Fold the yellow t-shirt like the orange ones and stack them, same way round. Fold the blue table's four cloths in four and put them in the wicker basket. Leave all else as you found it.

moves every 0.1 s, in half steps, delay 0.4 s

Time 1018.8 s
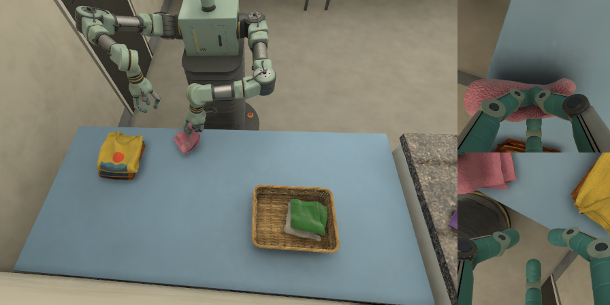C560 R393706432499600492400500509036t500474646i523513646m477513646e347637490 L439741420478597492577512438006t500501645i500493647m479488644e521683438

L494418479495508504500
L500414477493512503500
L502414476493516503500
L505418474493516503500
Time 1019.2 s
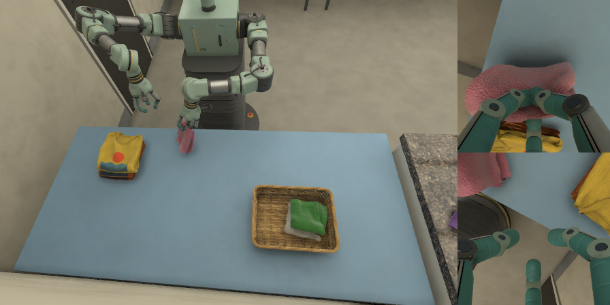C560 R393706432499600492400500509036t500474646i523513646m477513646e347637490 L433729417474596490577514437006t500501645i500493647m479488644e518677438

L507426474492518501500
L512432470491520499500m531517479
L519440465489520498500
L526442462489520498500
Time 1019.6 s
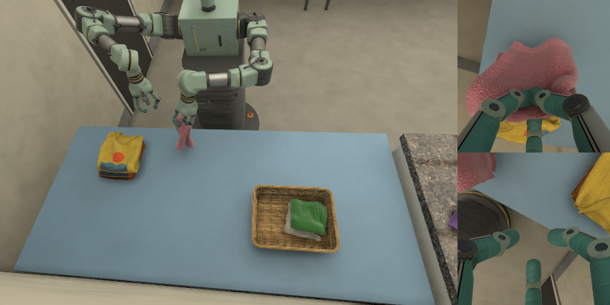C560 R393706432499600492400500509036t500474646i523513646m477513646e347637489 L432716413471595489573514433006t500501645i499492647m479489644e517669439

L534448459489520498500
L540452459489520500500
L544456458489520500500i465528459
L546460457489518500500
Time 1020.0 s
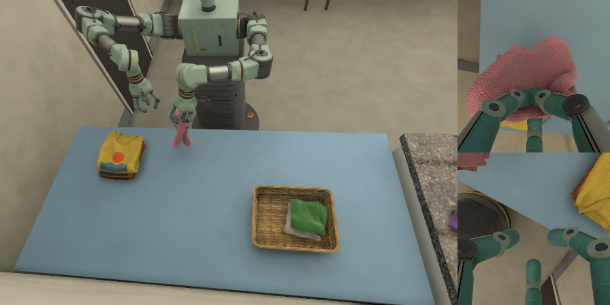C560 R393706432499600492400500509036t500474646i523513646m477513646e347637489 L433706409470595488566511426006t500501645i499492647m479489644e516662440

L548464456491518499500
L547470459491516499500
L547474461493514498500
L544480464493514498500
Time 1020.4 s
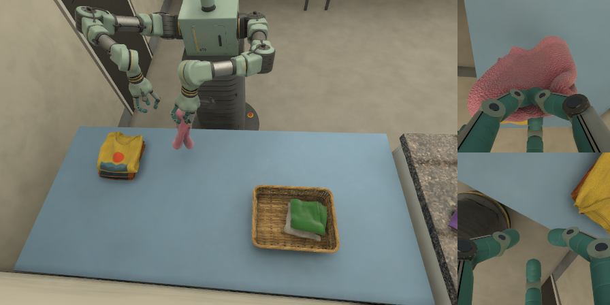C560 R393706432499600492400500509036t500474646i523513646m477513646e347637489 L439698401469594485556506418006t500501645i499492647m479490644e518657442

L541482467493512498500
L537486473493510498500
L526490484496506500500
hold
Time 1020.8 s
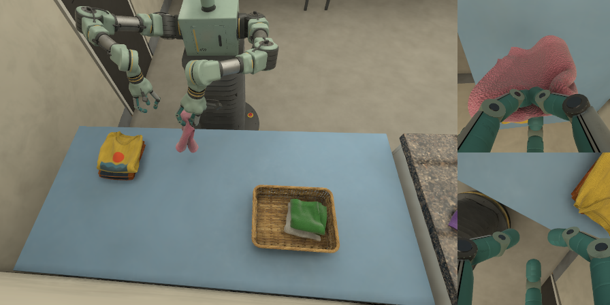C560 R393706432499600492400500509036t500474646i523513646m477513646e347637490 L446693394469594484548501413006t500501645i499492647m478490644e521655442

L506496500
hold
hold
hold
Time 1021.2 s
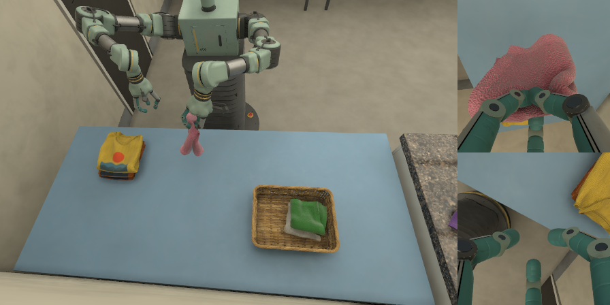C560 R393706432499600492400500509036t500474646i523513646m477513646e347637490 L451691389468593483543498410006t500501645i499492647m478491644e523653443

hold
hold
hold
hold
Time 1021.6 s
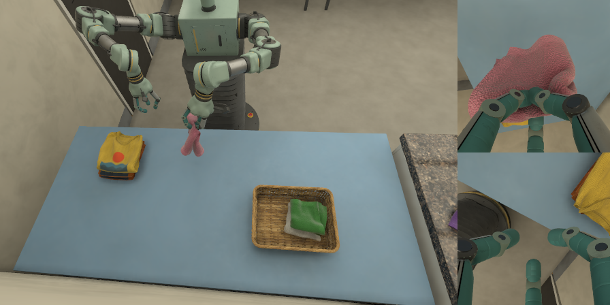C560 R393706432499600492400500509036t500474646i523513646m477513646e347637490 L452691388468593483543498410006t500501645i499492647m478491644e523653443

hold
hold
B501501500
B506506500
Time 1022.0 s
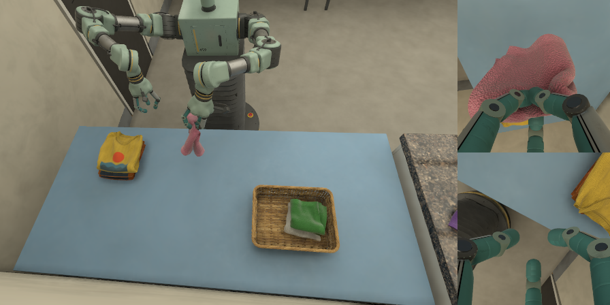C560 R393706432499600492400500509036t500474646i523513646m477513646e347637490 L452691388468593483543498410006t500501645i499492647m478491644e523653443

B514515500
B524525500
R511500494501500502500 B533534500
B540541501
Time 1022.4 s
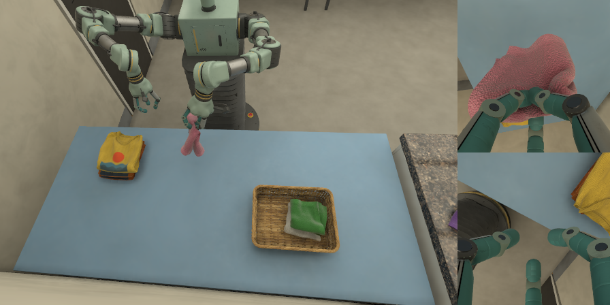C560 R393706432499600492400500509036t500474646i523513646m477513646e347637489 L452691388468593483543498410006t500501645i499492647m478491644e523653443

B545547501
B547550501
B548550500
B546548500
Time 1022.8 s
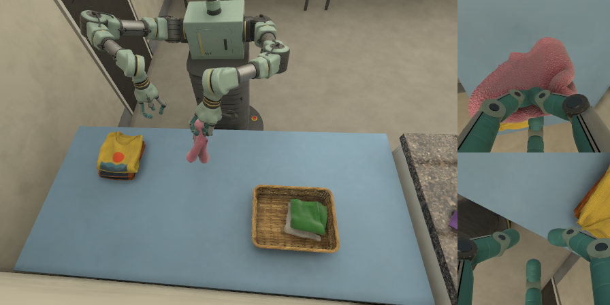C560 R403706421499600492400500509036t500474646i523513646m477513646e356637480 L462691377468593483543498410006t500501645i499492647m478491644e531654434

B543544500
B537539500
B530531500
B522523500
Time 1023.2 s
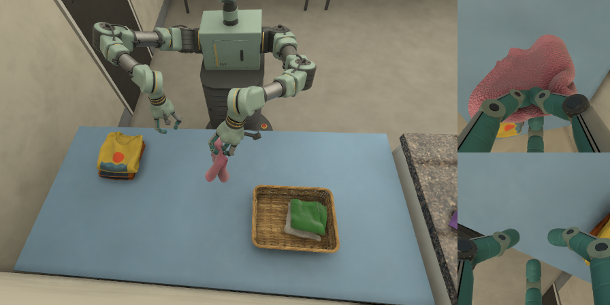C560 R421706400499600492400500509036t500474646i523513646m477513646e373637460 L480691356468593483543498410006t500501645i499492647m478491644e549653414

B512513501
R494496507
hold
hold
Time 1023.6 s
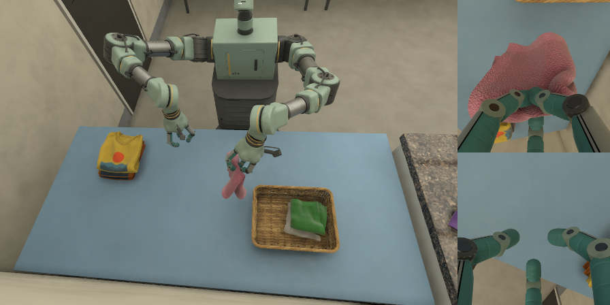C560 R435706384499600492400499509036t500474646i523513646m477513646e387637444 L494691341468593483543498410006t500501645i499492647m478491644e563653397

hold
hold
hold
hold
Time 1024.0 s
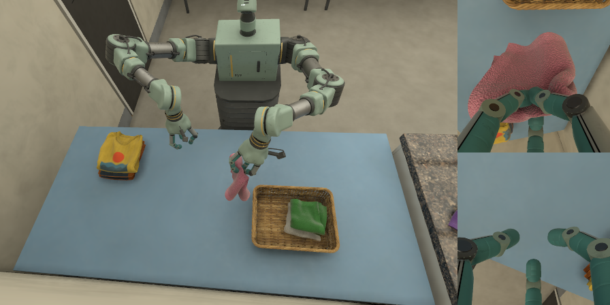C560 R436705383499600491400500509036t500474646i523513646m477513646e390637440 L495690340468593482543498410006t500501645i499492647m478491644e567653394

hold
hold
hold
hold
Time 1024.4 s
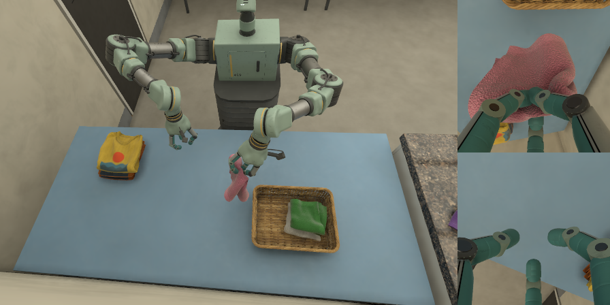C560 R436706382499600492400500509036t500474646i523513646m477513646e390637440 L495691339468593483543498410006t500501645i499492647m478491644e566653394

L503498501
hold
hold
L515496499
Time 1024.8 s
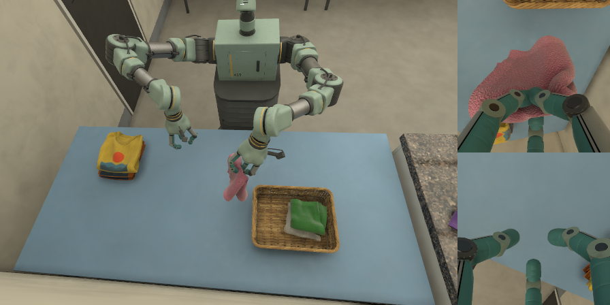C560 R436706383499600492400500509036t500474646i523513646m477513646e390637440 L495691339468593482543498410006t500501645i499492647m478491644e566653394

L527496492
L540498483503500501500
L551498477
L558500472504502500500
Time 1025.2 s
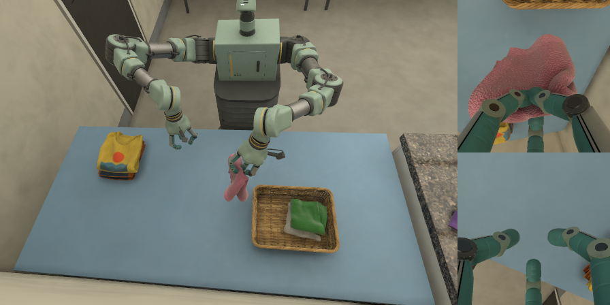C560 R436706382499600492400500509036t500474646i523513646m477513646e390637440 L495691339468593483543498410006t500501645i499492647m478491644e566653394

L561502469
L565502467503502501500
L566504465503502501500
L566506465504500500500
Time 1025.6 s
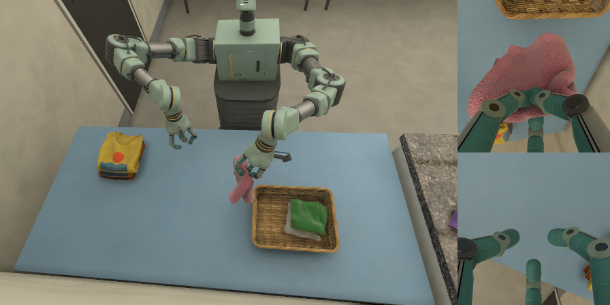C560 R436706383499600492400500509036t500474646i523513646m477513646e390637440 L500691337468593483543499410006t500501645i499492647m478491644e568654394

L563508463
L559512463504500499500
L555516464504502499500
L548522469504502500500
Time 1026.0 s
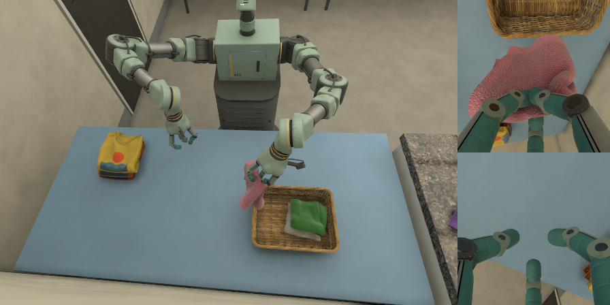C560 R436706382499600492400500509036t500474646i523513646m477513646e390637440 L511692330468594486542501409006t500501645i499492647m478491644e570654394

L541528474
L535530478504500500500
L528526483
L518516491
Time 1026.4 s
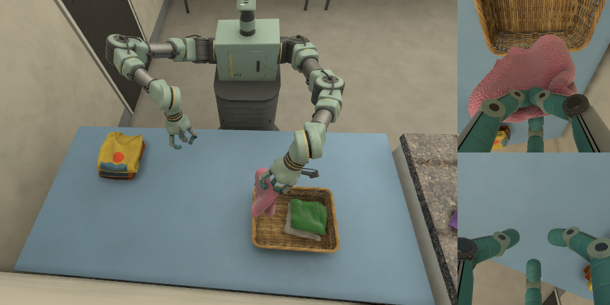C560 R436706382499600492400500509036t500474646i523513646m477513646e390637440 L520694324468594488541503409006t500501645i499492647m478491644e568655393

hold
L505502507
hold
hold
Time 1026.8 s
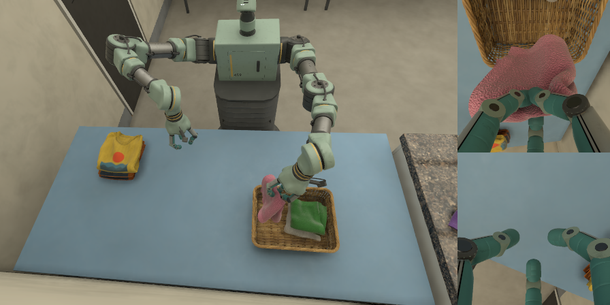C560 R436706382499600492400500509036t500474646i523513646m477513646e390637440 L525699319468594491541505409006t500501645i499492647m478491644e561658392

hold
hold
hold
hold
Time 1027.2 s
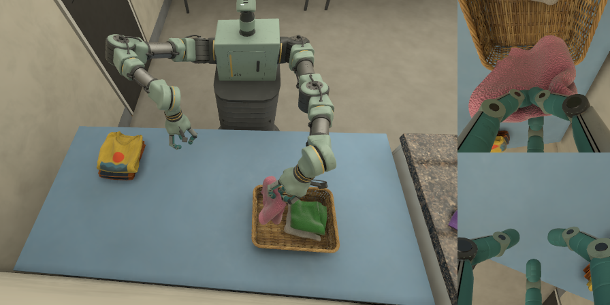C560 R436706383499600492400500509036t500474646i523513646m477513646e390637440 L526699319468594491541505409006t500501645i499492647m478491644e557659392

hold
hold
hold
hold
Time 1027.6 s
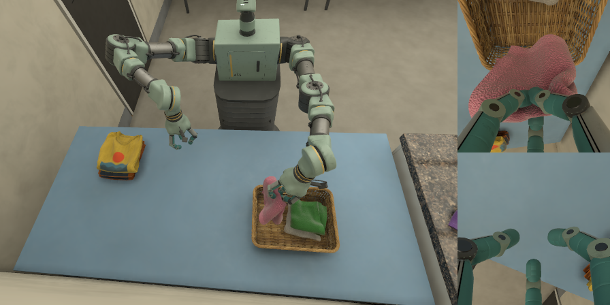C560 R436706382499600492400500509036t500474646i523513646m477513646e390637440 L526699318468594491541505409006t500501645i499492647m478491644e558659392

L504508509
L502516510
L502526510
L500532511
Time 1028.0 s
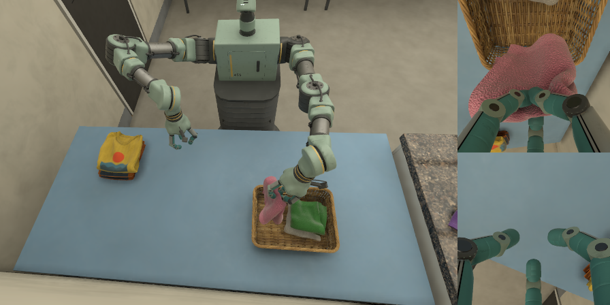C560 R436706382499600492400500509036t500474646i523513646m477513646e390637440 L526699318468594491541505409006t500501645i499492647m478491644e558659392

L497536510503500501500
L495538510
L493538509
L490538508
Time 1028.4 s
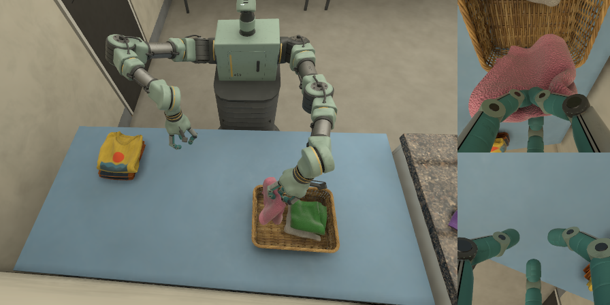C560 R436706382499600492400500509036t500474646i523513646m477513646e390637440 L526702319468594491541505409006t500501645i499492647m478491644e561660392

L479534508501500502500
L469532507
L456528508501502504500
L452526508500502504500
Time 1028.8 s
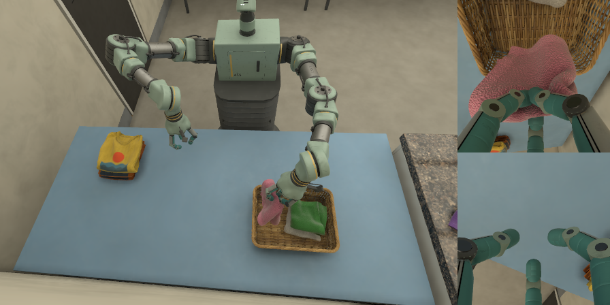C560 R436706382499600492400500509036t500474646i523513646m477513646e390637440 L525708319468594492541506409006t500501645i499492647m478491644e564663391

L458526507500500506500
L471528509
L489528506500500506500
L504530505
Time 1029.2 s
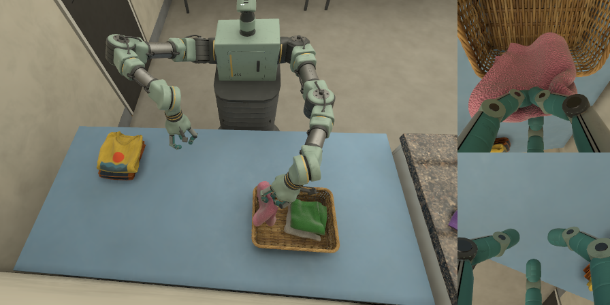C560 R436706382499600492400500509036t500474646i523513646m477513646e390637440 L520714320467594493540507409006t500501645i499492647m478491644e563667391

L514530503500500506500
L520530503
L522526502500500504500
L524522502
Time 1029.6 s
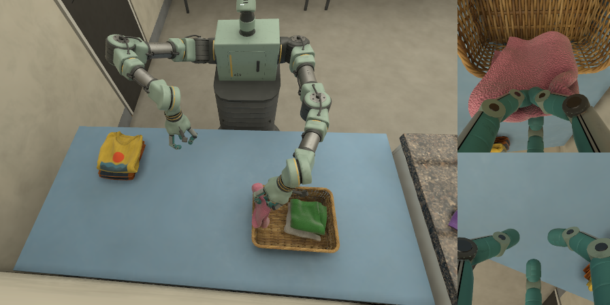C560 R436706382499600492400500509036t500474646i523513646m477513646e390637440 L515718320465593493540508409006t500501645i499492647m478491644e561670390

L518514502
hold
hold
hold
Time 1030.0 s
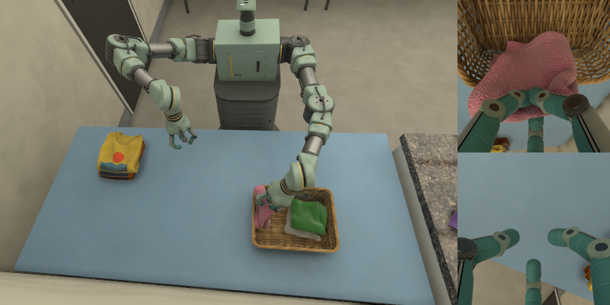C560 R436706382499600492400500509036t500474646i523513646m477513646e390637440 L517723319463592493540510409006t500501645i499492647m478491644e565673390

hold
hold
hold
L501498508
L502498510
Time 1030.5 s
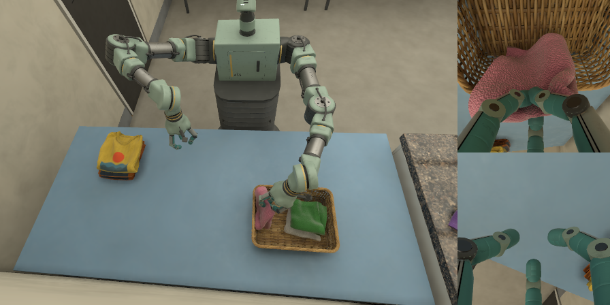C560 R436706382499600492400500509036t500474646i523513646m477513646e390637440 L519725319462592493540510409006t500501645i499492647m478491644e566675390

hold
hold
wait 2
L508498504
L513500501
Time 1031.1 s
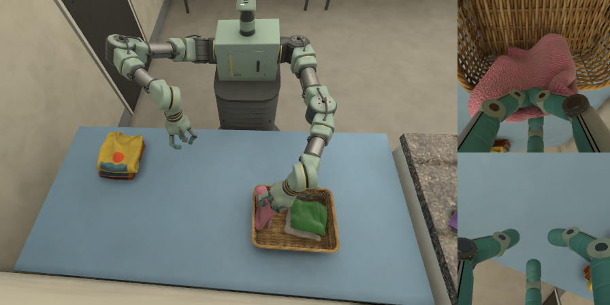C560 R436706382499600492400500509036t500474646i523513646m477513646e390637440 L519725320462592493540509409006t500501645i499492647m478491644e567675390

L521504499
L527508498501500502500
L531510497
L535512497
L535514497
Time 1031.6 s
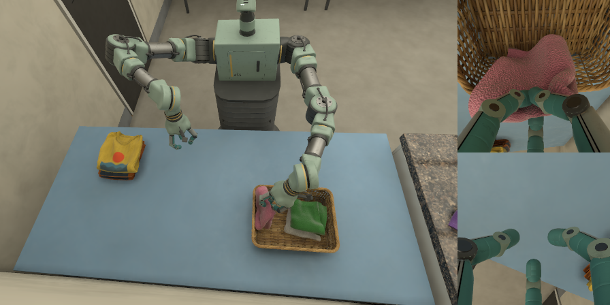C560 R436706382499600492400500509036t500474646i523513646m477513646e390637440 L520725319462592493540510409006t500501645i499492647m478491644e567675390

L538516499
L538520499
L538522499
L536524499
